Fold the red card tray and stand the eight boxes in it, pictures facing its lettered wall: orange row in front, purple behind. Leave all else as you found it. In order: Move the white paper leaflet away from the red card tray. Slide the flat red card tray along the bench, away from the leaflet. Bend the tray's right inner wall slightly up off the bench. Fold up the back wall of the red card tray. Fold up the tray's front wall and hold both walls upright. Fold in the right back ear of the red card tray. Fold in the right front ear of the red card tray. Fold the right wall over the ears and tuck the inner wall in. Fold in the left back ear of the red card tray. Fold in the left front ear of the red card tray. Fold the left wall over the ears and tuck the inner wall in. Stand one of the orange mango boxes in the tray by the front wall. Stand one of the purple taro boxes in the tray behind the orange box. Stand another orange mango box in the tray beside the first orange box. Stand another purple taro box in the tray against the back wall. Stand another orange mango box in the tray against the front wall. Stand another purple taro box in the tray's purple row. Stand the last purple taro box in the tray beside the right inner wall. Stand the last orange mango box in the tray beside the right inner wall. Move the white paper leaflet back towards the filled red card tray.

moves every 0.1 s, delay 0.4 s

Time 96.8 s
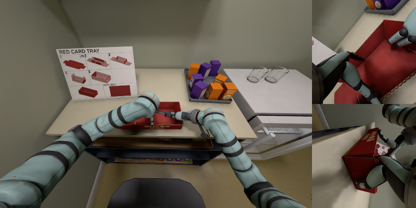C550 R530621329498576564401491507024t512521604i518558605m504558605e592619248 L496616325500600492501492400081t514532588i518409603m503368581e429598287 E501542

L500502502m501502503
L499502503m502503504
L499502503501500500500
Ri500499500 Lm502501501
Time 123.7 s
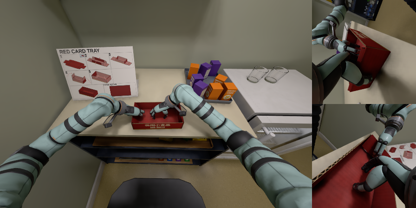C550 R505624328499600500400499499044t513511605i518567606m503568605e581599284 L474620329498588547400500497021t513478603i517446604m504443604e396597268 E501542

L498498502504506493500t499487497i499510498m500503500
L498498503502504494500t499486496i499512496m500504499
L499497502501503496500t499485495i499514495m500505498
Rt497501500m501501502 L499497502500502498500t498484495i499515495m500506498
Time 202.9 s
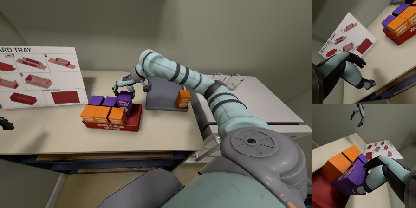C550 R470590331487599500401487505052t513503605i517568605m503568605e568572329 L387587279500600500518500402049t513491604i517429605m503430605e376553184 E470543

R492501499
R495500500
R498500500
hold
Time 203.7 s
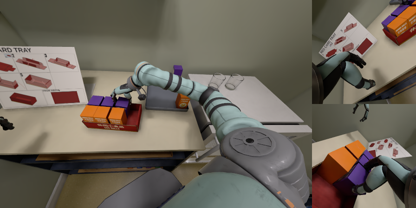C550 R466600332487599500401487505052t513503605i517567605m503568605e565579328 L387587279500600500518500402049t513491604i517429605m503430605e376553184 E470543

R498497500
R497498499
R497499499
hold
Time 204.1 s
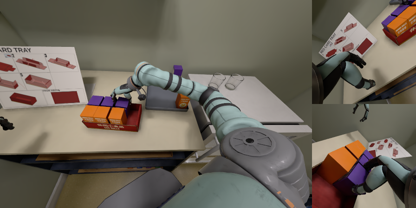C550 R466600332487599500401487505052t513504605i518568605m504568605e564580328 L387587279500600500518500402049t513491604i517429605m503430605e376553184 E470543

R500500499
hold
hold
R501500500t500506500i499496500m500499500
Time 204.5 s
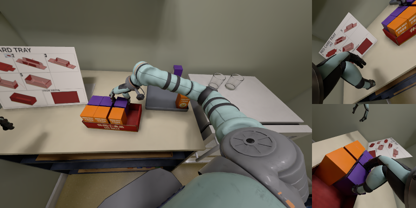C550 R464599332487599500401487505052t513504605i518568605m504568605e563579328 L387587279500600500518500402049t513491604i517429605m503430605e376553184 E470543

R502500500t500502500i500499500
Rt500499500i500501500m500501500
R502498499t500499500i500501500m500501500
R502493500t500498500i500502500m500502500
R501487500t500497500i500503500m500503500e497497502
R500479499t500496500i500503500m500504500
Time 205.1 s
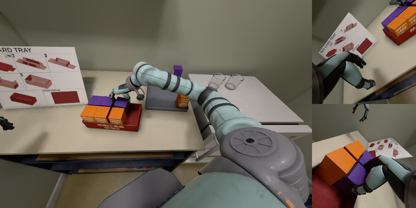C550 R464600332487599500401487505053t513503604i518569605m504569605e563580328 L387587279500600500518500402049t513491604i517429605m503430605e376553184 E470543

R500474499t500498500i500504500m500504500
R500481499t500501500i500505500m500505500
R500492499t500503500
hold
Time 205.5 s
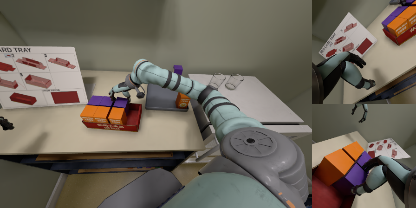C550 R465596332487599500401487505058t513500604i518571605m503571605e563579328 L387587279500600500518500402049t513491604i517429605m503430605e376553184 E470543

Rt499502500
Ri499500500
hold
R503497501t500497500i500503500m500503500
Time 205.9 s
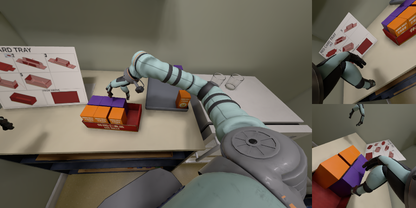C550 R464590332487599500401487505063t513501604i518577605m503577605e562574330 L387587279500600500518500402049t513491604i517429605m503430605e376553184 E470543

R513494512503500500500t500495500i500506500m500505500
R525491525505500499500i500505500m500505500
R532491531506499498500
R534493534507499498500
R534495535508500498500
R535496535507500498500e520498494
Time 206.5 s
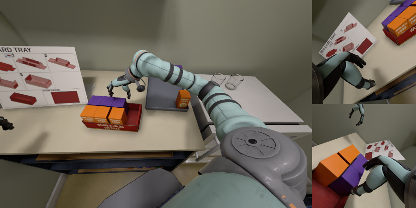C550 R467589334487599502401487504068t513499604i518580606m503579605e564573330 L387587279500600500518500402049t513491604i517429605m503430605e376553184 E470543

R535495535507499498500
R534496535508499498500
R534497534508500498500
R534497534507500498500
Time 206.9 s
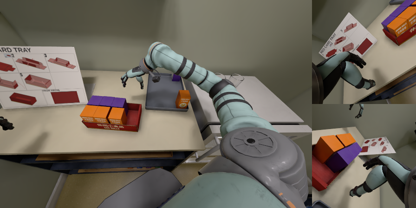C550 R480587349490599512401489502073t513497604i518582605m503582605e575569328 L387587279500600500518500402049t513491604i517429605m503430605e376553184 E470543

R534497535507500498500
R534498534508500498500
R534498534508499498500
R534500534507499498500
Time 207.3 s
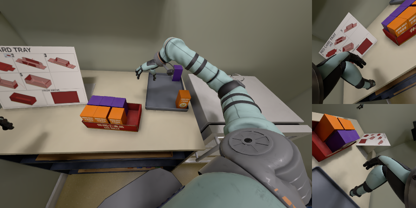C550 R495585366492597522400491500073t513497604i518582605m503582605e583568326 L387587279500600500518500402049t513491604i517429605m503430605e376553184 E470543

R534501534507500498500
R533500534508500498500
R533501535508500498500
R533501535508500498500
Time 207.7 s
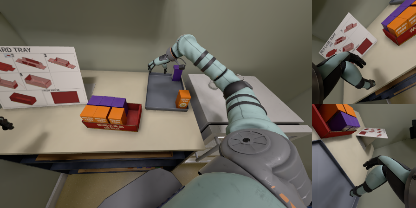C550 R510585382493594533400494498073t513497604i518582605m503582605e587567324 L387587279500600500518500402049t513491604i517429605m503430605e376553184 E470543

R534501534508500498500
R534501534508500498500
R533501535508500498500
R530501532508500498500
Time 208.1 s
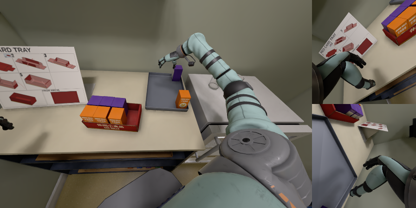C550 R527586400495590544400497497073t513497604i518582605m503582605e586567324 L387587279500600500518500402049t513491604i517429605m503430605e376553184 E470543

R518500519505500499500
hold
R500497499
hold
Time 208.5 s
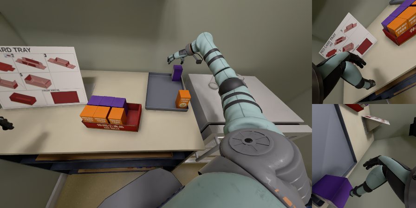C550 R541587417497584553400499495073t513497604i518582605m503582605e579565328 L387587279500600500518500402049t513491604i517429605m503430605e376553184 E470543

R501498499
R505498502500500499500
R508498504
R505498502
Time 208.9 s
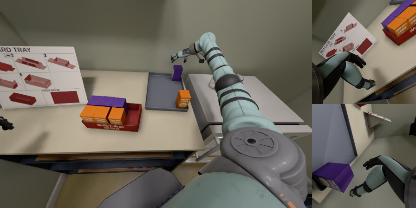C550 R545587420497583556400499495073t513497604i518582605m503582605e577564328 L387587279500600500518500402049t513491604i517429605m503430605e376553184 E470543

hold
R501498498
hold
hold
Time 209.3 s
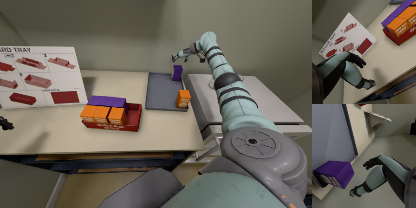C550 R547587421498583556400500495073t513497604i518582605m503582605e576562329 L387587279500600500518500402049t513491604i517429605m503430605e376553184 E470543

hold
R499498498
R499497497
hold
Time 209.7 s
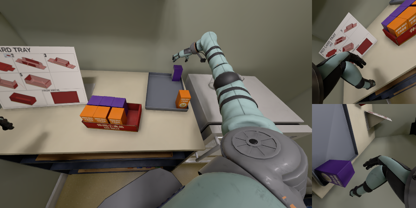C550 R547587422498583556400500495073t513497604i518582605m503582605e575562329 L387587279500600500518500402049t513491604i517429605m503430605e376553184 E470543

hold
hold
R500513499
R500528499
R501531499500501500500
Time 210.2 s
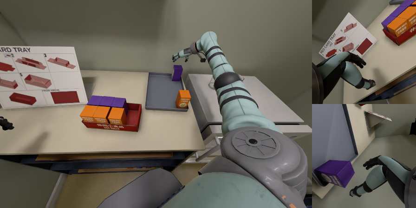C550 R547587421498583556400500495073t513497604i518582605m503582605e576562329 L387587279500600500518500402049t513491604i517429605m503430605e376553184 E470543

R501526499
R501514498
R500503498
hold
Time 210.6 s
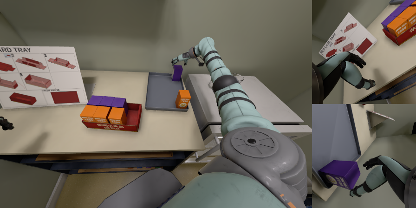C550 R547597422498583556400500496073t513497604i518582605m503582605e575567329 L387587279500600500518500402049t513491604i517429605m503430605e376553184 E470543

hold
Rt500503500i500498500m500497500
Rt500505500i500495500m500495500
Rt500505500m500495500
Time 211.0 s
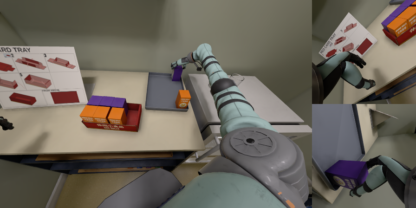C550 R547601422498583556400500496073t513497604i518582605m503582605e575568328 L387587279500600500518500402049t513491604i517429605m503430605e376553184 E470543

Rt500505500i500496500m500495500
Rt500505500i500496500m500495500
Rt500505500i500496500m500495500
Rt500501500i500496500m500495500
Ri500501500m500499500
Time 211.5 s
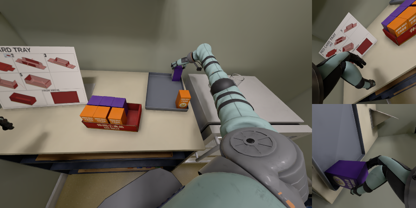C550 R547601422498583556400500496063t513502604i518578605m503577605e575568328 L387587279500600500518500402049t513491604i517429605m503430605e376553184 E470543

Rt500505500i500498500
Rt500511500i500496500m500498500
R501494498t500510500i500495500
R500475498t500509500i500495500m500496500
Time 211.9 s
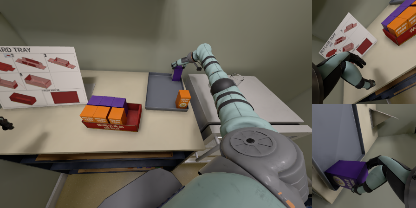C550 R547601422498583556400500496058t513504604i518574605m503574605e575568328 L387587279500600500518500402049t513491604i517429605m503430605e376553184 E470543

R500454498i500494500
R500443498
R498443496500501500500
R492448488500505500500
R485457479501510500500
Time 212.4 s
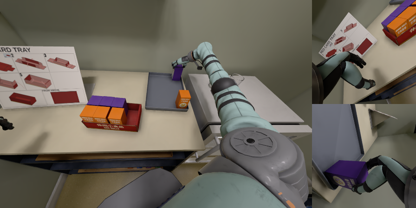C550 R547597421498583556400500496056t513506604i518574605m503574605e575567328 L387587279500600500518500402049t513491604i517429605m503430605e376553183 E470543

R476474468501516500500
R469489459500521501500
R465498455500522501500
R465501454500522501500
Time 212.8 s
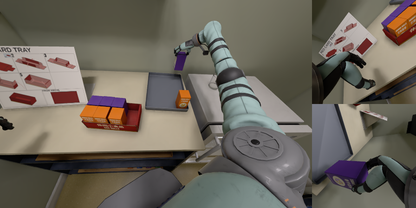C550 R546574420500583556400501500056t513506605i518574605m503574605e578557329 L387587279500600500518500402049t513491604i517429605m503430605e376553184 E470543

R465501455500522501500
R465501456499522501500
R465501456499522501500
R466500457499522501500
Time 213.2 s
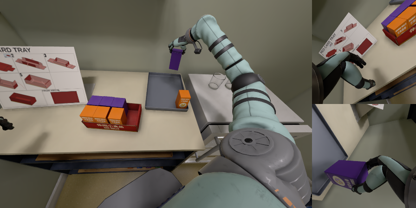C550 R534567404517582554404501529056t513505605i518574605m503574605e590558323 L387587279500600500518500402049t513491604i517429605m503430605e376553184 E470543

R467499457500523501500
R466499456500523501500
R466499456499523501500
R466499457499522500500
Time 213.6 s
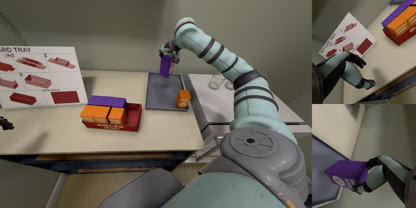C550 R519568384534583545419501559056t513505605i518574605m503574605e588554325 L387587279500600500518500402049t513491604i517429605m503430605e376553184 E470543

R466498457500522500500e447444504
R466498457500523500500e443430494 Le500502503
R468498458499523500500e438431482
R469498458500523501500e437439472
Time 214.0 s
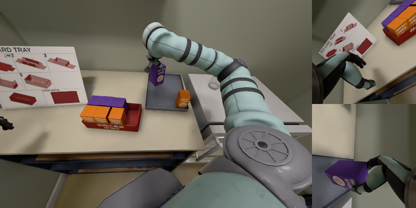C550 R505569365546583531444500583056t513505605i518574605m503574605e571549332 L387587279500600500518500402049t513491604i517429605m503430605e376553184 E470543

R470497458500524501500e437450464
R472497461500522501500e442464462
R483498476500513501500e466482476
R496498492500504501500
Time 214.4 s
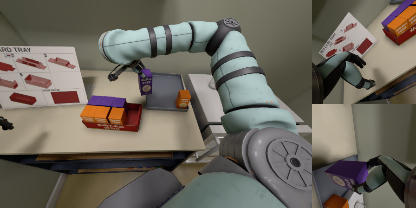C550 R489569343556582512479501598056t513505605i518574605m503574605e539515325 L387587279500600500518500402049t513491604i517429605m503430605e376553184 E470543

hold
hold
hold
hold
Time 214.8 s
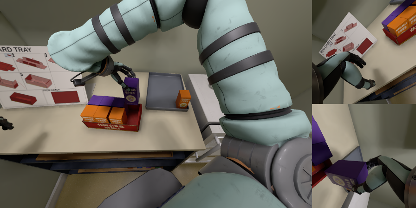C550 R480569330556583498504500600056t513505605i518573605m503574605e524505315 L387588279500600500518500402049t513491604i517429605m503430605e377553184 E470543

R500514500
R499529501
R496532502
R494529502
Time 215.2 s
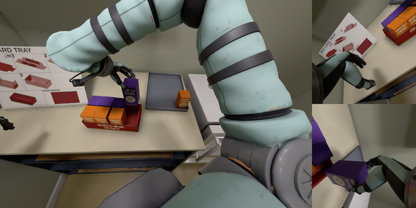C550 R479570329556583498504500600056t513505605i518573605m503574605e523505314 L387587279500600500518500402049t513491604i517429605m503430605e376554184 E470543

R496529500e489525508
R499530499e492526509
R501531501e494526509
R502530503
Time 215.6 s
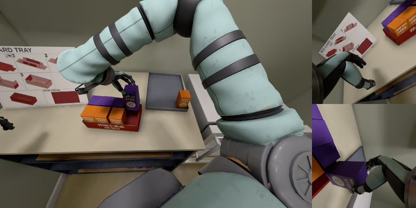C550 R478580330556583498504500600056t513505605i518574605m503574605e520511317 L387588279500600500518500402049t513491604i517429605m503430605e376554184 E470543

R502523503
R501515501
R501507499
hold
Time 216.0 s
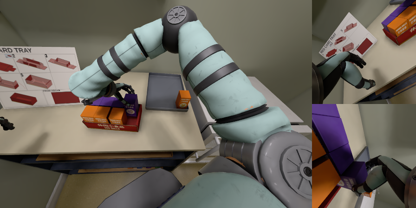C550 R476594331556583498504500600056t513505605i518574605m503574605e516521320 L387588279500600500518500402049t513491604i517429605m503430605e376554184 E470543

hold
hold
R501499500
hold
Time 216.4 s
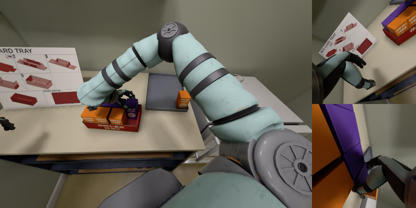C550 R476602332556583498504500600056t511506604i517574605m503574605e514527322 L387588279500600500518500402049t513491604i517429605m503430605e376554184 E470543

Rt504509500i500495500
hold
Rt502505500i500497500m500498499
Rt500501500i500499500m500499500
Rt500499500i500501500m500501500
Rt500499500i500502500m500502500
Rt500498500i500502500m500502500
Rt500497500i500503500m500503500
Rt500497500
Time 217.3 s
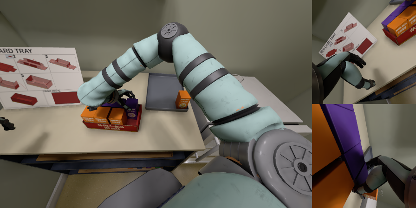C550 R476602332556583498504500600058t511504604i517574605m503575605e514527322 L387588279500600500518500402049t513491604i517429605m503430605e376554184 E470543

Rt501497500i500502500
hold
Rt502499500
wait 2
R502496499
R502491499
R501485500
R501477500
R501469499
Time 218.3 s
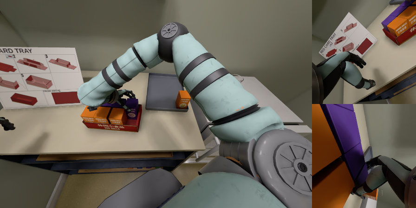C550 R476602332556583498504500600066t513500604i517578605m503578605e515527322 L387588279500600500518500402049t513491604i517429605m503430605e376554184 E470543

R501460499
R502454499e508475492
R502452499e508476491
R502460500e508480492
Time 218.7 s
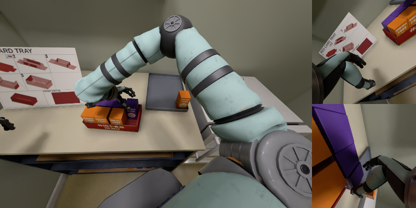C550 R476596332556583498504500600066t513500604i517578605m503578605e516522320 L387588279500600500518500402049t513491604i517429605m503430605e376554184 E470543

R501478500
hold
hold
hold
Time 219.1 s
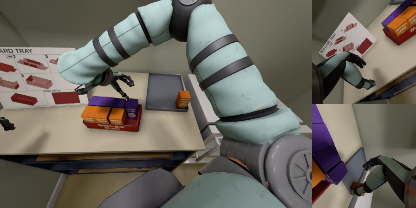C550 R476577332556583498504500600066t513500604i517578605m503578605e520511317 L387588279500600500518500402049t513491604i517429605m503430605e376554184 E470543

R502499499
hold
R502500498499499500500
R501503496495498500500
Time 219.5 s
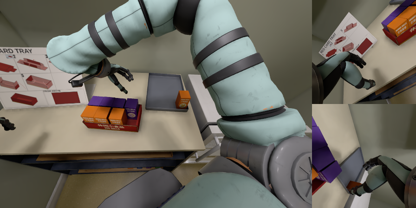C550 R476572332556583498504500600066t513500604i517578605m503578605e521508316 L387588279500600500518500402049t513491604i517429605m503430605e376554184 E470543

R500508492489495500500
R499513488482492500500
R499515485476489501500e511528520
R500515484472486503500e516536524
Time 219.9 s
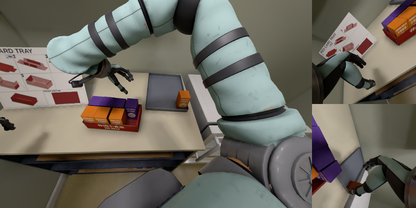C550 R476572331556583498504501600066t513500604i517578605m503578605e521508316 L387588279500600500518500402049t513491604i517429605m503430605e376554184 E470543

R502513484469483506500e522541524 Le500501502
R505509486467481509500e527544523
R509506492466479513500e533549521
R514502500468479517500e539552517
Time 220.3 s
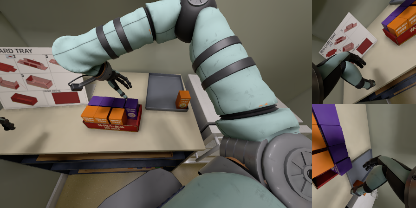C550 R475578326557580483492526596066t513500604i517578605m503578605e524515321 L387588279500600500518500402049t513491604i517429605m503430605e376554185 E470543

R521498509471480522500e545553511
R529496517476481525500e551551505
R539496524483482528500e554548498
R546496529489485529500e557543491
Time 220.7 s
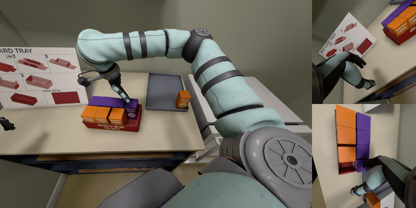C550 R477582320555573460456566561066t513500604i517578605m503578605e541539333 L387588279500600500518500402049t513491604i517429605m503430605e376554184 E470543

R554496532496487528500e557535484
R559496531503489525500e555528479
R562494528508491522500
R562493524512492519500
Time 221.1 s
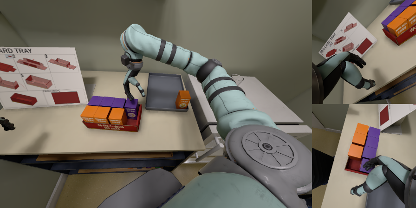C550 R490581328538577450419555522066t513500604i517578605m503578605e565560333 L387588279500600500518500402049t513491604i517429605m503430605e376554184 E470543

R560491520516492515500
R555489515517493510500
R548487510517493506500e531494478
R540487506516493504500e526490481
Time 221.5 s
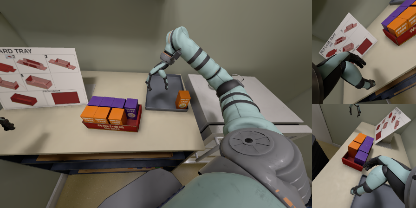C550 R511580341516589457403523511066t513500604i517578605m503578605e583568325 L387588279500600500518500402049t513491604i517429605m503430605e376554184 E470543

R531487504514494502500e519490485
R523489502511496500500e513492489
R515492501507497500500e508494493
R508495500504498500500
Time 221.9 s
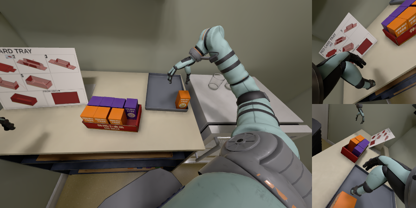C550 R537575350501599485400501502066t513500604i517578605m503578605e603568312 L387588279500600500518500402049t513491604i517429605m503430605e376554184 E470543

hold
hold
R500514499m501501500
R500529498t500498500i500502500m501502500
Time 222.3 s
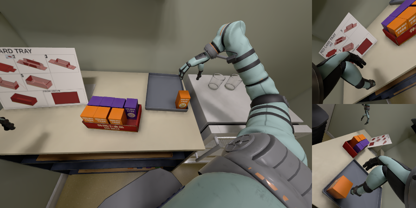C550 R546572352499600499400499496066t513500604i517578605m503578605e608566308 L387588279500600500518500402049t513491604i517429605m503430605e376554184 E470543

R500533498m500502500
R500531499t500499500
R500518499
R500505498
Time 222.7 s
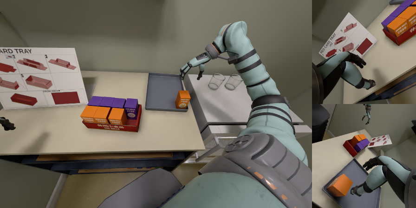C550 R547574353500600500400500496066t513500604i517578605m503578605e608568307 L387588279500600500518500402049t513491604i517429605m503430605e376554184 E470543

hold
R500498499
R501500500e497503502
R502513501500499500500e495513499
